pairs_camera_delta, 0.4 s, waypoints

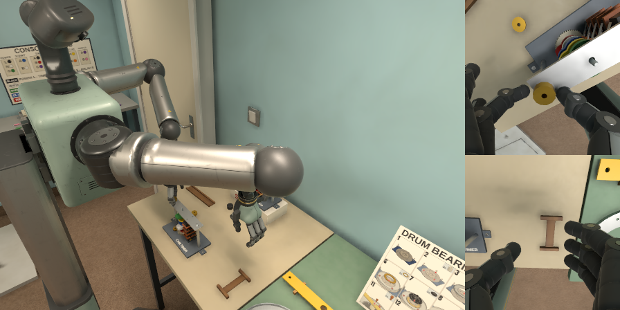R 45 268 991, -1 85 53, 71 38 -59, 51, tips 0 -35 145, 23 34 147, 0 34 147, -23 34 147. L -244 178 1215, 1 85 53, 1 53 -85, 31, tips 0 26 145, 23 -78 145, 0 -23 146, -23 -77 145. Base. Camera 939, 0 -85 -53

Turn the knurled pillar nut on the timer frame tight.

R: position x=+0 y=+0 z=+0 grip=+1 thumb thumb_x=+0 thumb_y=+0 thumb_z=+0 index index_x=+0 index_y=+0 index_z=+0 middle middle_x=+0 middle_y=+0 middle_z=+0 ring ring_x=+0 ring_y=+0 ring_z=+0 | L: position x=+0 y=+1 z=-1 rotation rx=-0.3 ry=-45.9 rz=-28.7 grip=+2 thumb thumb_x=+0 thumb_y=+0 thumb_z=+0 index index_x=+0 index_y=-21 index_z=-13 middle middle_x=+0 middle_y=-1 middle_z=+0 ring ring_x=+0 ring_y=-21 ring_z=-13 | base forward=+0 left=+0 turn_left=+0.0
